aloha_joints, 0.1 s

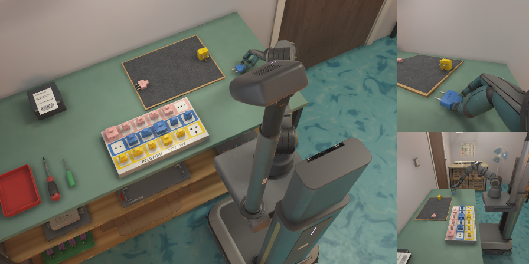R joints 26 54 -17 85 82 68 -73, 531 -146 28, 0 69 -72, 100 0 1, 4, tips 14 27 105, 13 51 105, 5 37 58. Torso joints 486. Base. Camera -456 517 1415, 48 -21 -85, -44 -90 -3
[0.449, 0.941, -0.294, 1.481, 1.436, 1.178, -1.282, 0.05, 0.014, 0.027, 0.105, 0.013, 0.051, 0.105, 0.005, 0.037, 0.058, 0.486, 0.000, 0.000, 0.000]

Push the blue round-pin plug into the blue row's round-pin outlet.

[0.414, 0.815, -0.321, 1.519, 1.369, 1.198, -1.187, 0.00, 0.014, 0.042, 0.099, 0.016, 0.035, 0.099, 0.005, 0.037, 0.056, 0.486, 0.000, 0.000, 0.000]
